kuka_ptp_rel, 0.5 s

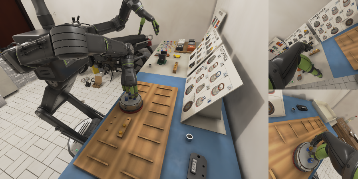R joints 106 10 -116 94 -94 99 -29, 478 -89 106, 1 0 -100, 33 -94 0, 23, tips 15 28 124, 24 66 125, 7 66 125, -10 40 66, -22 39 60. L joints 91 58 -56 106 73 -97 41, 495 293 317, 0 0 -100, -100 0 0, 96, tips 15 12 123, 21 -106 124, 4 -106 125, -13 -107 122, -28 -104 102. Torso joints 376. Base. Camera 624 -566 505, -23 77 -60, 97 24 -7

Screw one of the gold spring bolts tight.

R: PTP_REL {A1 5.75, A2 17.54, A3 -6.09, A4 21.78, A5 -27.17, A6 -31.12, A7 -43.50}
L: PTP_REL {A1 0.05, A2 0.02, A3 0.03, A4 -0.15, A5 0.06, A6 -0.01, A7 -0.14}
